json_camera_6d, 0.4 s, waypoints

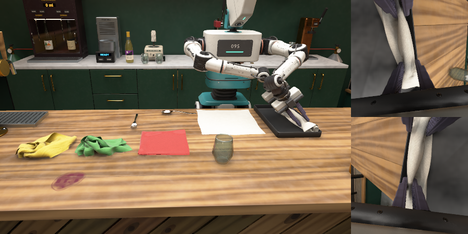R 597 -32 1342, 66 67 33, -75 63 20, 13. L 603 19 1223, 67 67 33, 74 -63 -24, 32. Base. Camera 1463, 1 -91 -40
{"right": {"position": [0.597, -0.032, 1.342], "rotation": [0.070, 0.381, -0.922, -0.747, 0.632, 0.205], "gripper": 0.013}, "left": {"position": [0.603, 0.019, 1.223], "rotation": [-0.050, -0.402, 0.914, 0.744, -0.626, -0.235], "gripper": 0.032}, "base": [0.000, 0.000, 0.000]}

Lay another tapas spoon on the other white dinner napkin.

{"right": {"position": [0.598, -0.033, 1.342], "rotation": [0.070, 0.384, -0.921, -0.747, 0.631, 0.206], "gripper": 0.023}, "left": {"position": [0.604, 0.017, 1.222], "rotation": [-0.049, -0.404, 0.913, 0.743, -0.626, -0.237], "gripper": 0.032}, "base": [0.000, 0.000, 0.000]}
